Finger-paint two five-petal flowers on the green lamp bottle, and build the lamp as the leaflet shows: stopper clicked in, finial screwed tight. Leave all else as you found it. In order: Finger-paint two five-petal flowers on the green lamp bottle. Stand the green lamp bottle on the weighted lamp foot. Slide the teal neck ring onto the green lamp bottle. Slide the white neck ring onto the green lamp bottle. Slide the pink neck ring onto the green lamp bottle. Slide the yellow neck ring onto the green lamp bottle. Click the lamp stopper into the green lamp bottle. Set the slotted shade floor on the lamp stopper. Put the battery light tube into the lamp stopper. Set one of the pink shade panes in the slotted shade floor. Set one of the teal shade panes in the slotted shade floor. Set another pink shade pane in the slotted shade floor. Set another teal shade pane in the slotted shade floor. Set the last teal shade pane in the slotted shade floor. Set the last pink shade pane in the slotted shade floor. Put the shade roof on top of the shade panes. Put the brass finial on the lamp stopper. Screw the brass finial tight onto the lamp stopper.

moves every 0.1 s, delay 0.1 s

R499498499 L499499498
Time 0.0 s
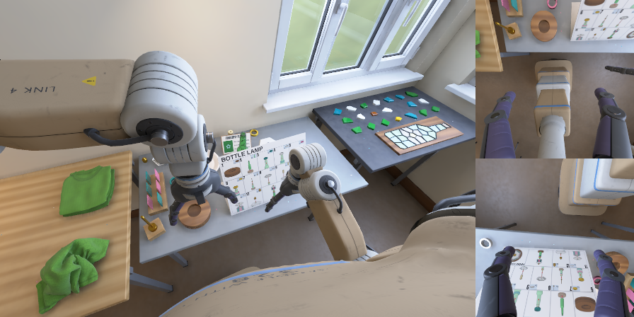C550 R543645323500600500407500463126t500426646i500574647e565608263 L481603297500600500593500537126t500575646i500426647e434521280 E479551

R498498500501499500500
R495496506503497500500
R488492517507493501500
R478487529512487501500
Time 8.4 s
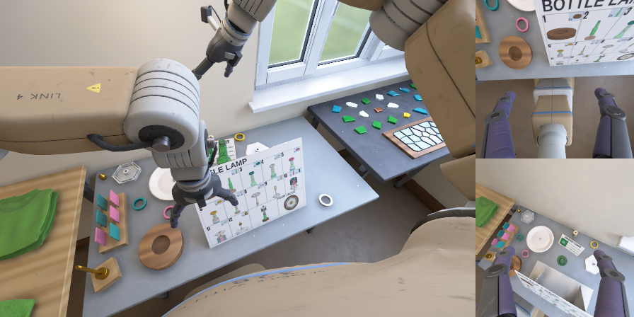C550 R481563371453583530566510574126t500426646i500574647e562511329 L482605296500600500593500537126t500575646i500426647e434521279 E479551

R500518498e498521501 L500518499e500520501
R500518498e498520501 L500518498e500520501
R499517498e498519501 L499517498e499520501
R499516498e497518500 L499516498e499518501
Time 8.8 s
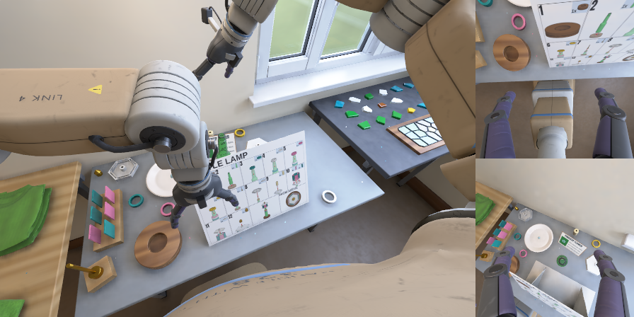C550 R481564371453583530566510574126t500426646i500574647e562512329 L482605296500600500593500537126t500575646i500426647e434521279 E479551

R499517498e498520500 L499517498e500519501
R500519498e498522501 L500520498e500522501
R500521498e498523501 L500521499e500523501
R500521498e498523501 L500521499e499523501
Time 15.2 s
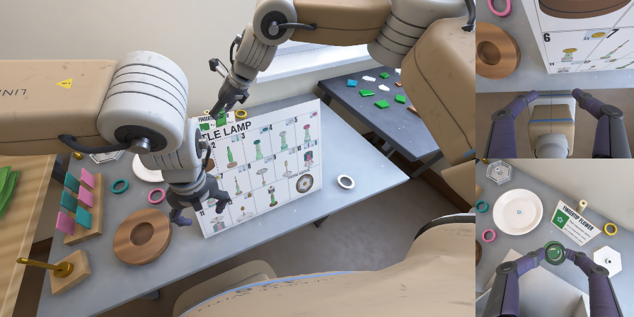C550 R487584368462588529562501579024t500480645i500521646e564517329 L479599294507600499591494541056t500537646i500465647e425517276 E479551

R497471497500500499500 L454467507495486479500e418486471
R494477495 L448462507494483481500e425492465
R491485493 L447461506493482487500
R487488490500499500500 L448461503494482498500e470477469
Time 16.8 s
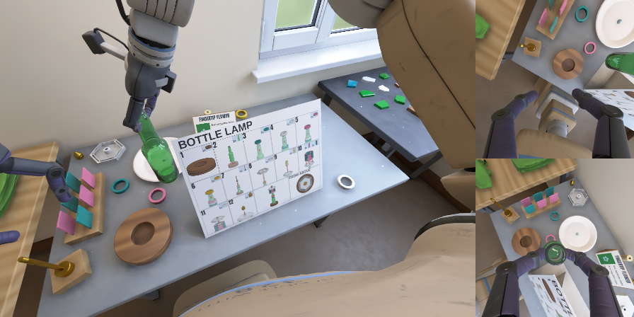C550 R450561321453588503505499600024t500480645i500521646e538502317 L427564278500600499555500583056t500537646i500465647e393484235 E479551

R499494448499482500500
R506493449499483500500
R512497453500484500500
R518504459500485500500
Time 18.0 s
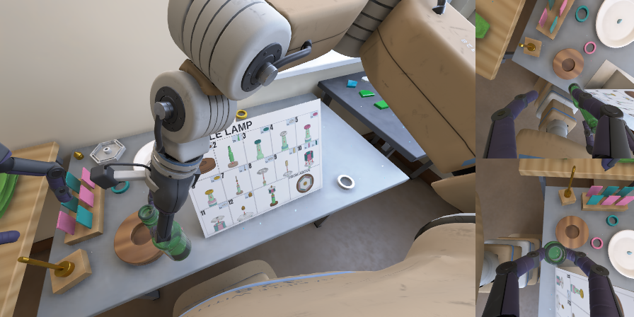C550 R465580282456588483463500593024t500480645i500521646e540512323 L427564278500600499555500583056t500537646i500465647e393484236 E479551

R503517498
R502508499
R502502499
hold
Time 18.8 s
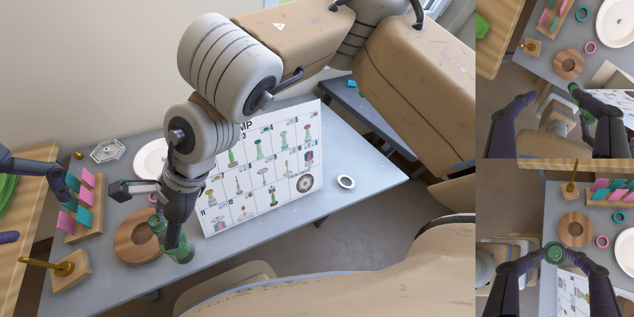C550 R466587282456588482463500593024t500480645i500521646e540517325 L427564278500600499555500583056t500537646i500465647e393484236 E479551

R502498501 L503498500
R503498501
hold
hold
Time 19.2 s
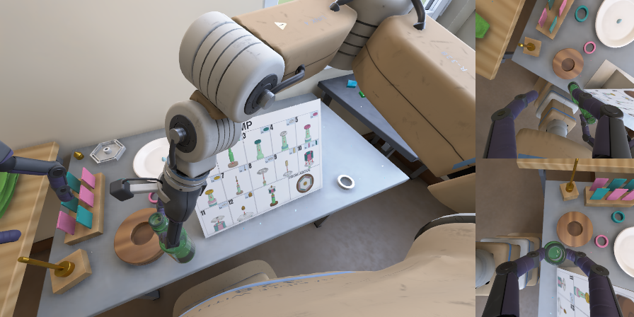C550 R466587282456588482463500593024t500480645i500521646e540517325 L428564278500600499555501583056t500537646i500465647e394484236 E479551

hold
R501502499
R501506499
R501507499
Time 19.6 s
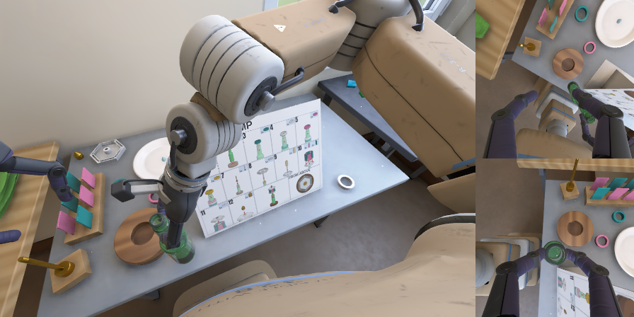C550 R466588282456588482463500593024t500480645i500521646e540517325 L428564278500600499555500583056t500537646i500465647e394484236 E479551

R501505499
hold
R502502499
hold
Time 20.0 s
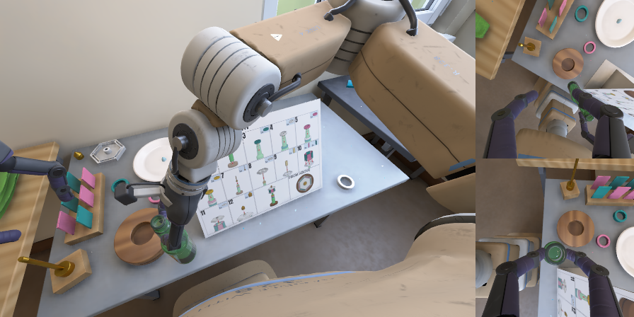C550 R466589282456588482463500593024t500480644i500521646e540519325 L428564279500600499555500583056t500537646i500465647e393484236 E479551

hold
Lt500499500
Lt500492502i500503502
Lt500469503i500511506
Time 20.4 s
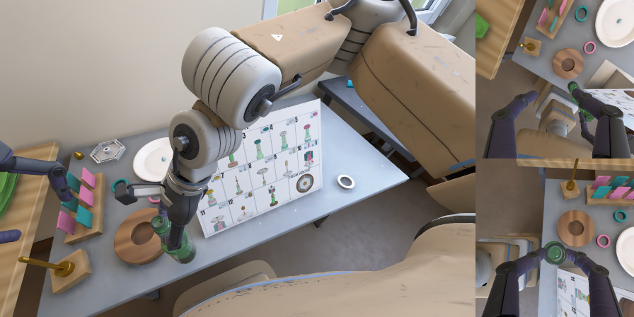C550 R466589282456588482463500593024t500480644i500521646e540519325 L428564279500600499555501583055t500536646i500465647e394484236 E479551

Lt500448498i500518508
Lt500435484i500523506
Lt500451482i500519503
Lt500471484
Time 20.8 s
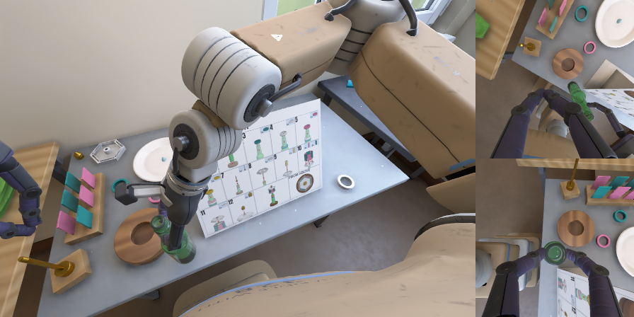C550 R466589282456588482463500593024t500480644i500521646e540519325 L428564279500600499555500583000t500481645i500472657e394484236 E479551

Lt500486491i500511499
Lt500491493i500520496
Lt500503499i500525484
Lt500515501i500522466
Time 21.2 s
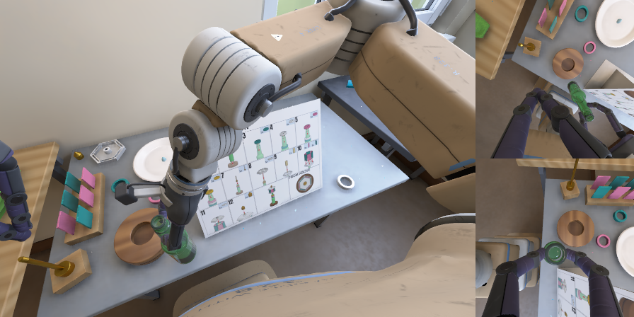C550 R466589282456588482463500593024t500480644i500521646e540519325 L428564279500600499555500583000t500479644i500470657e394484236 E479551

Rt500531485i500453470 Lt500519501i500517456
Lt500519501i500514463
Li500511474
Lt500506500i500498493
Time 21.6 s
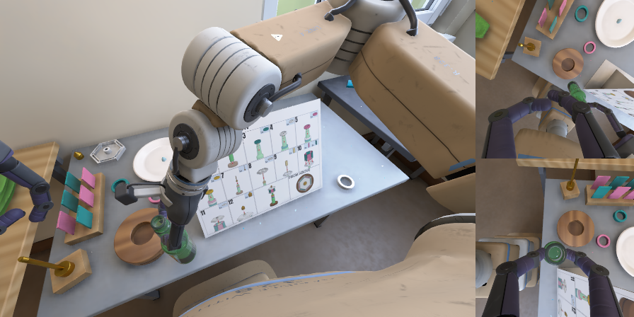C550 R466589282456588482463500593024t500480645i500521646e540519325 L428564279500600499555501583000t500499644i500488614e394484236 E479551

Li500498497
Lt500501501i500500496
L502499500501499499500
L505501503501496498500t500499501
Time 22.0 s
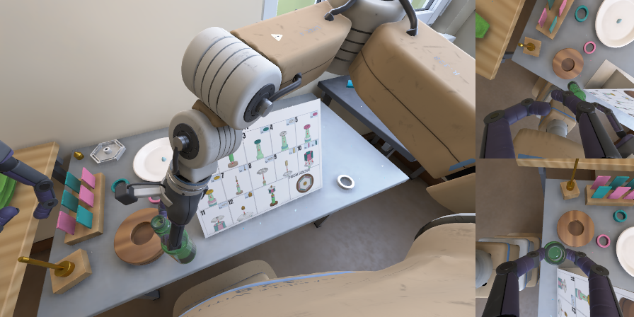C550 R466589282456588482463500593024t500480645i500521646e540519325 L428564279501600500555500584000t500502645i500487610e393484236 E479551

L509503507502492496500i500501499
L513505512503488493500
L516507517503483490500t500499501i500501499
L520508521503478487500e488521513
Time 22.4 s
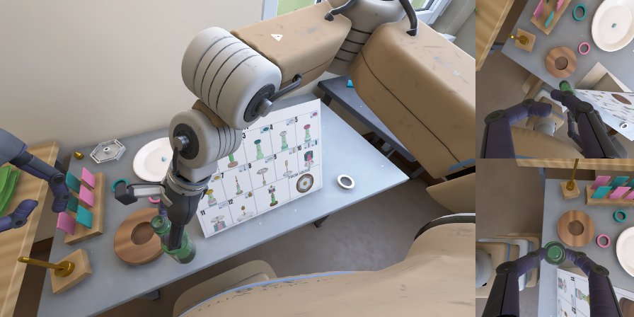C550 R466589282456588482463500593024t500480645i500521646e540519325 L433567284510599504539492592000t500501646i500488609e391488239 E479551

L522508524503473485500t500499500e486526514
L524507527502469482500e485530513
L524506530500464479500e484533511
L523505533497459475500e483537510
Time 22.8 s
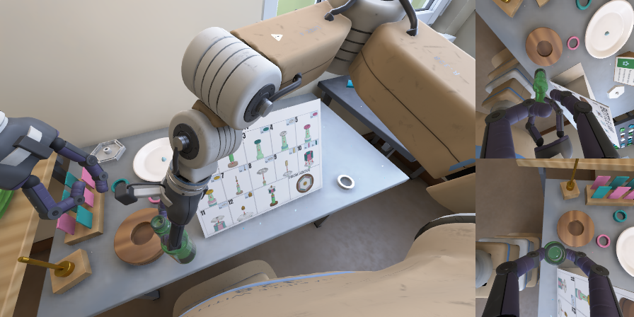C550 R466589282456588482463500593024t500480645i500521646e540519325 L443570297531594515491487599000t500500646i500489608e385500245 E479551

L520503536494456472500e483540508
L514502538492453470500e484542505
L507502541488449467500e484545502
L498503542485447464500e485547498
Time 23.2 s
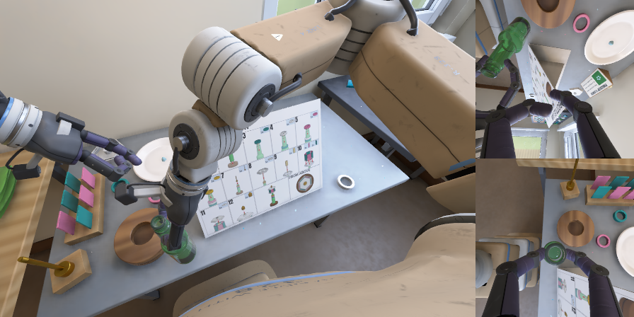C550 R466589282456588482463500593024t500480645i500521646e540519325 L449572311550581531436511576000t500500646i500489608e380513247 E479551

L489505541483447463500e486547495
L479507540482446461500
L469511537481447460500
L461515532481449461500
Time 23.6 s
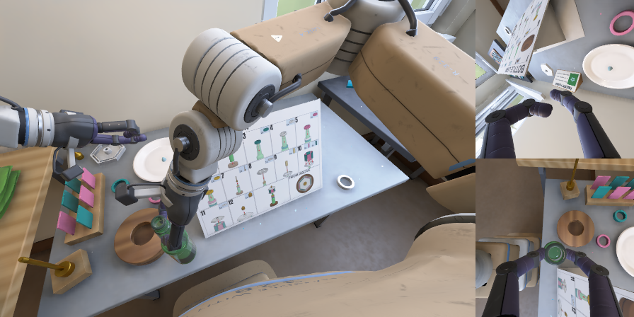C550 R466590282456588482463500593024t500480645i500521646e540519325 L443574330556562555424565504000t500500646i500489608e375532245 E479551

L455519527482451462500
L452522521484454464500e496535484
L449525515486456465500e497534482
L451525508488460469500e498528482
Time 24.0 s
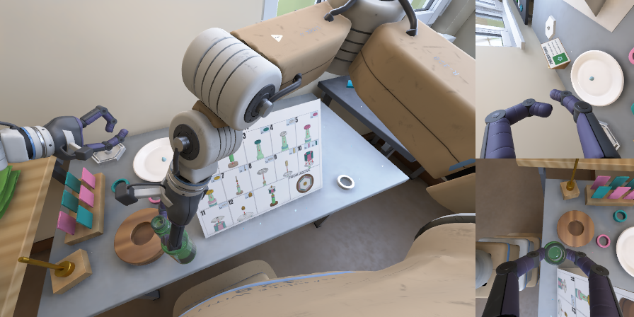C550 R466589282456588482463500593024t500480645i500521646e540519325 L423583341540552575488585448000t500500646i500489608e372546239 E479551

L454524503490465473500
L458523499492469476500
L464520497494474481500
L473515496496480486500
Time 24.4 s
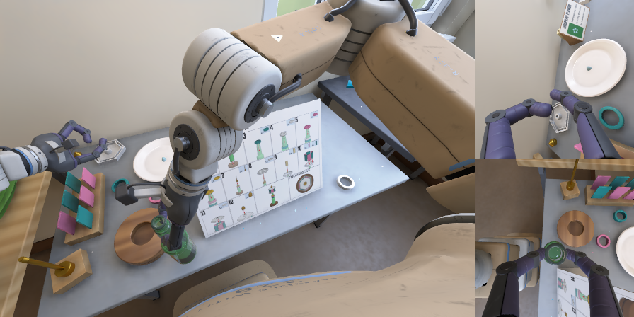C550 R466589282456588482463500593024t500480645i500521646e540519325 L403594342521551583546570445000t500500646i500489608e371556231 E479551

L481510497498485490500
L490506497499492495500
hold
L500499499500499500500
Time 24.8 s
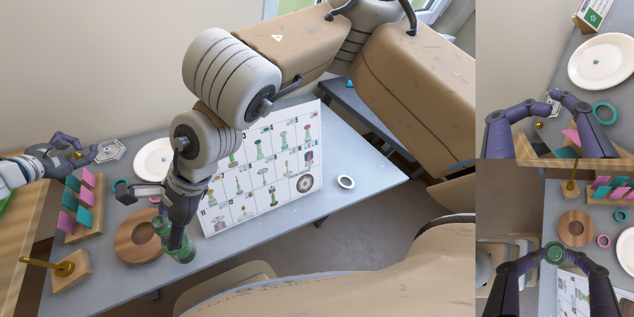C550 R466589282456588482463500593024t500480645i500521646e540519325 L395599341512552585564561453000t500500646i500489608e371559228 E479551

hold
hold
L510503504499498498500
L519509508498496494500
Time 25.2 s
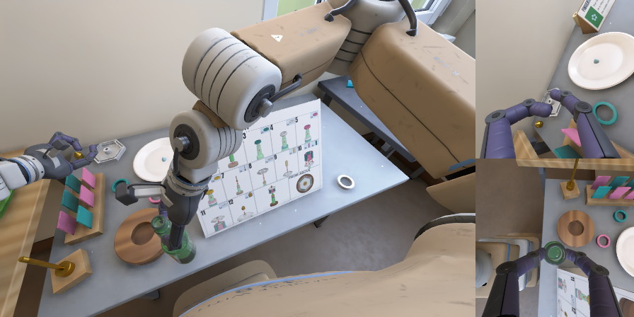C550 R466589282456588482463500593024t500480645i500521646e540519325 L396599342511552585566560454000t500500646i500489608e372560229 E479551

L527515513496492489500
L534520517494488484500
L538523518492485480500
L540524519491483478500
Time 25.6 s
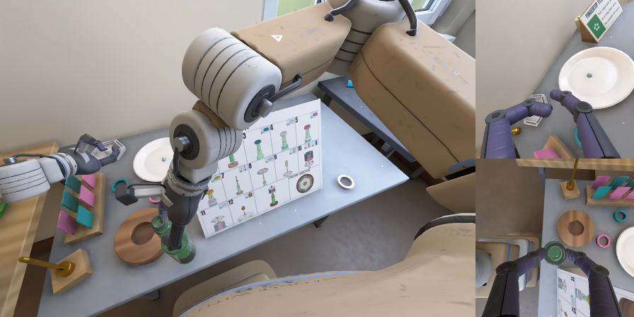C550 R466589282456588482463500593024t500480645i500521646e540519325 L409608349510557582584539462000t500500646i500489608e380568240 E479551

L540525519491483478500e533517532
L541526520492483478500
L536524518493486482500e539520523
L530524513495490487500e536519516
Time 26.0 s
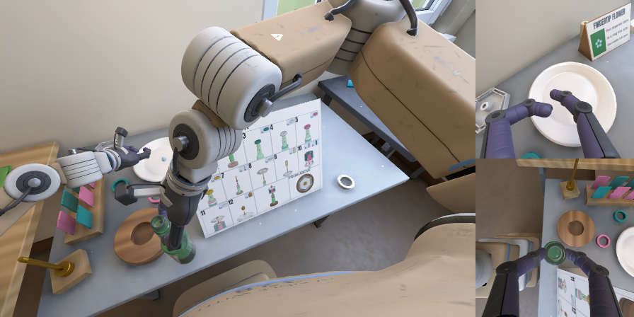C550 R466589282456588482463500593024t500480645i500521646e540519325 L424618357511562577597510479000t500500646i500489608e391573249 E479551

L519522507497495493500
L507516503
L502509500
hold
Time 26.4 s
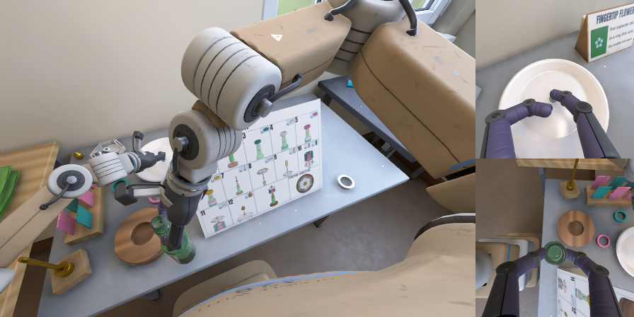C550 R466589282456588482463500593024t500480645i500521646e540519325 L430628360511565575599500485000t500500646i500489608e401579253 E479551

hold
hold
hold
hold
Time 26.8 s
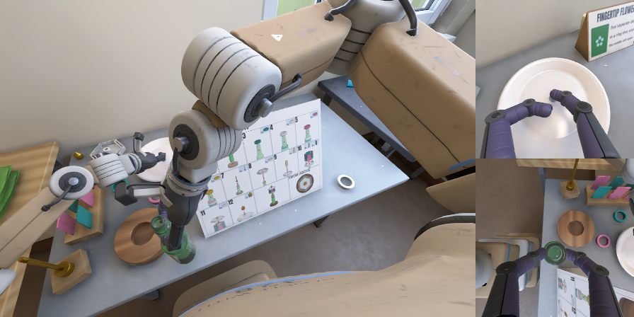C550 R466589282456588482463500593024t500480645i500521646e540519325 L430628360511564576599500485000t500500646i500489608e401579253 E479551

L500498499
hold
hold
hold
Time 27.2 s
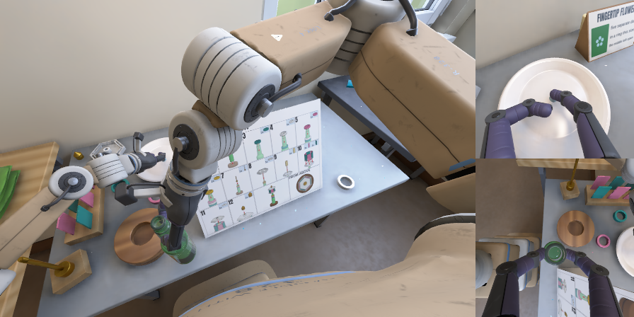C550 R466589282456588482463500593024t500480645i500521646e540519325 L430628360511564576599500485000t500500646i500489608e401579253 E479551

L500506500
L500513500
L500516499
L501515499
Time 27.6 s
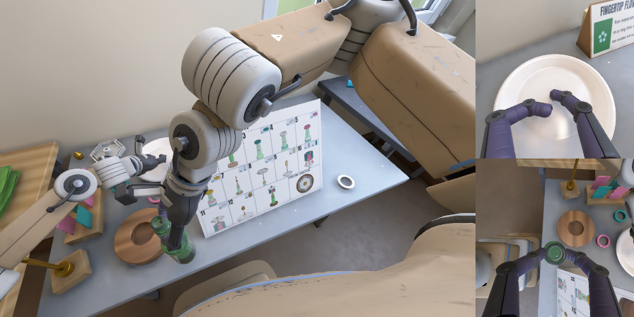C550 R466589282456588482463500593024t500480645i500521646e540519325 L430632360511565576599500485000t500500646i500489608e403581253 E479551

L501512499
L500508499
hold
hold
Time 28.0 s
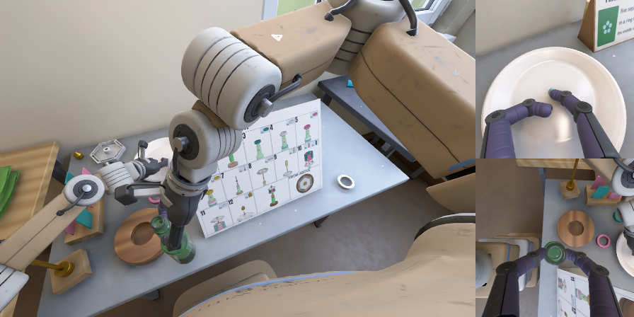C550 R466589282456588482463500593024t500480645i500521646e540519325 L430636360511564576599500485000t500499646i500489608e404582253 E479551

L501500499500499500500
Lt500501501
hold
hold
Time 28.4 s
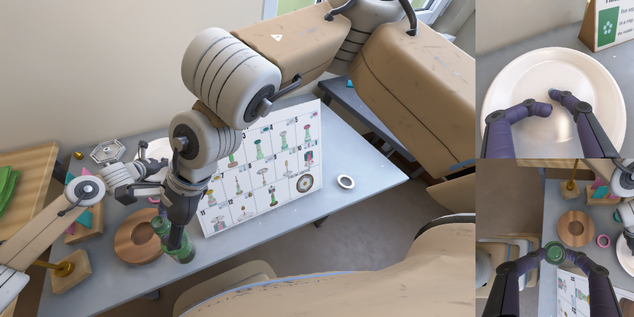C550 R466589282456588482463500593024t500480645i500521646e540519325 L430636360511564576599500486000t500499646i500489608e405582253 E479551

L500490499
L500479497500501500500
L499471489501503500500e483493494
L499471479501505499500e475494486
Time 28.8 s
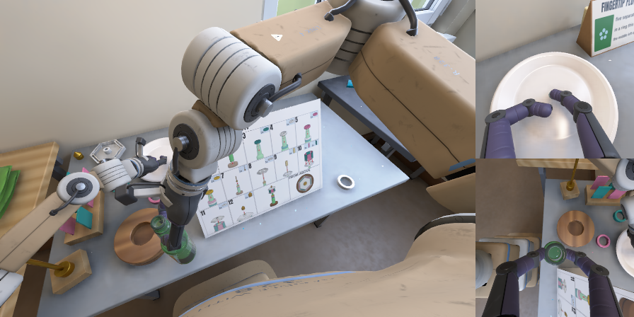C550 R466589282456588482463500593024t500480645i500521646e540519325 L430631359512564576599500485000t500500646i500489608e403581252 E479551

L498468467502510497500e467494476
L497466456503515496500e463492467
L498465450504517496500e463489462
L501468448504518495500
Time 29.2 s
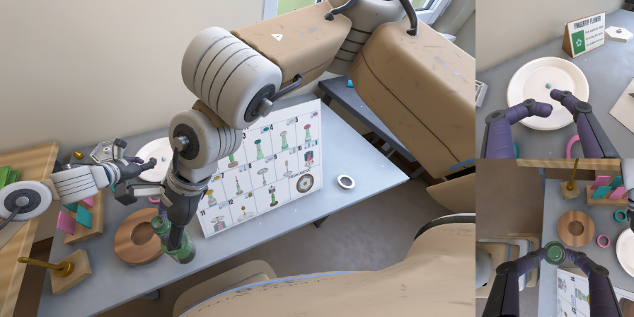C550 R466589282456588482463500593024t500480645i500521646e540519325 L429616341529559575594497466000t500500646i500489608e386578237 E479551

L504472446505519495500
L506474444505520495500
L509478444506519495500
L511480442506519495500
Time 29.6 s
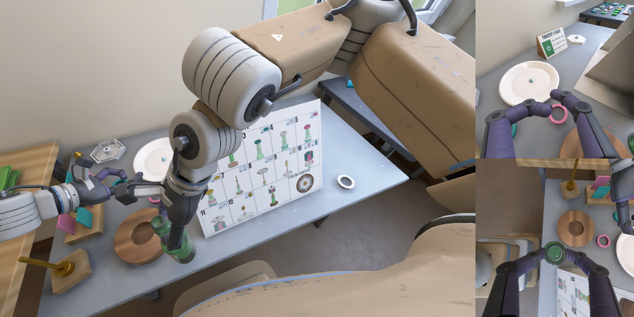C550 R466589282456588482463500593024t500480645i500521646e540519325 L431606321549552570584495445000t500500646i500489608e377574224 E479551

L512482441506518495500
L514486441506517495500e488477457
L517493441506515495500e491476458
L519500442506513496500
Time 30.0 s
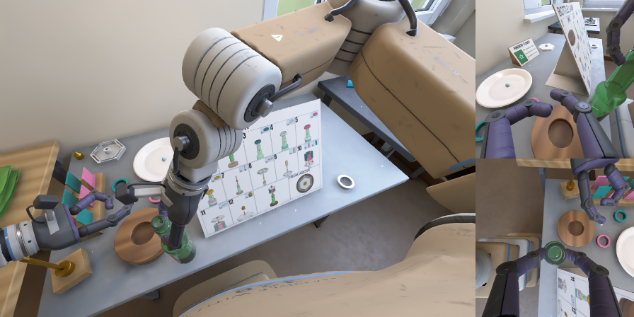C550 R466590282456588482463500593024t500480645i500521646e540519326 L437600296567543560568497427000t500500646i500489608e370566204 E479551

L521511446505511497500
L523521449504510497500
L523526456503508497500
L521525466503506498500
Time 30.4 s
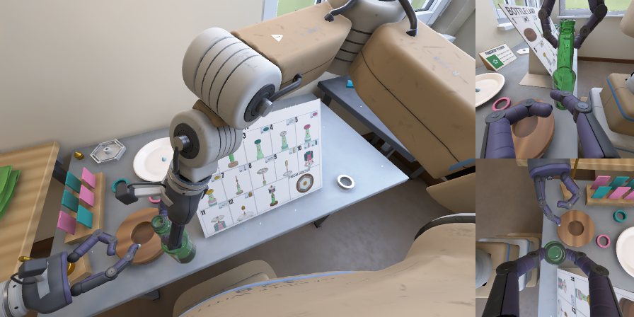C550 R466589282456588482463500593024t500480645i500521646e540519326 L446606273577536552556499417000t500500646i500489608e370558190 E479551

L518517484
L515508500
L510502505
hold
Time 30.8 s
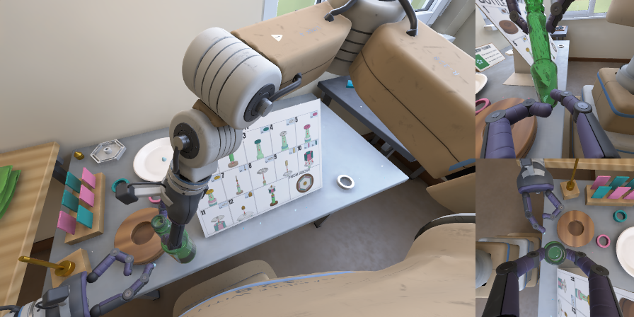C550 R466589283456588482463500593024t500480645i500521646e540519326 L453612268580534550553500415000t500500646i500489608e372563188 E479551

hold
L501499499
hold
hold
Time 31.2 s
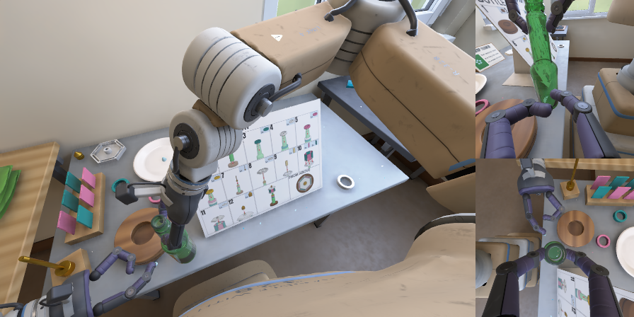C550 R466589283456588482463500593024t500480645i500521646e540519326 L454612269580534550553500415000t500500646i500489608e372564189 E479551

hold
L502500499
hold
L501499500
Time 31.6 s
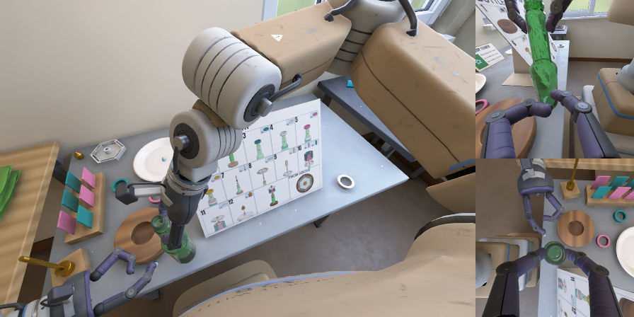C550 R466589283456588482463500593024t500480645i500521646e540519326 L454613268580534550553500415000t500500646i500489608e372565189 E479551

hold
hold
L507498507
L512498514
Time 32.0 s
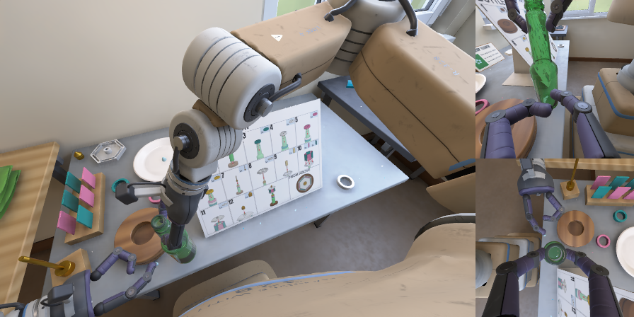C550 R466589283456588482463500593024t500480645i500521646e540519326 L454613269580534550553500415000t500500646i500489608e372565189 E479551

L511499513
L507499507
L505498504
L504498503
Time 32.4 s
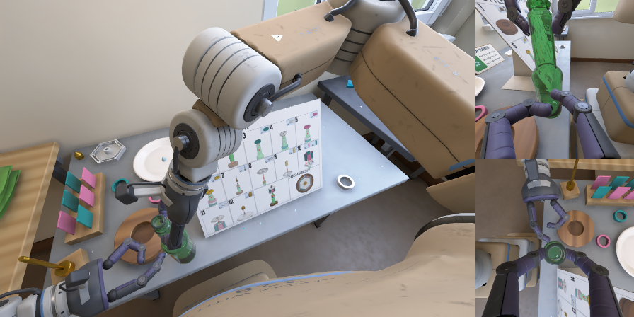C550 R466589283456588483463500593024t500480645i500521646e540519326 L458613274580534549553500415000t500500646i500489608e375571193 E479551

hold
hold
L500499499t500499500
L497499497
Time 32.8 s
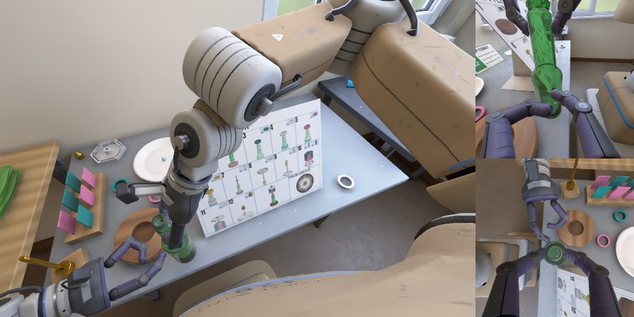C550 R466589283456588483463500593024t500480645i500521646e540519326 L458612274580534549553500415000t500501646i500489608e375571193 E479551

L494502499
L493504503
L498503505
L503500504
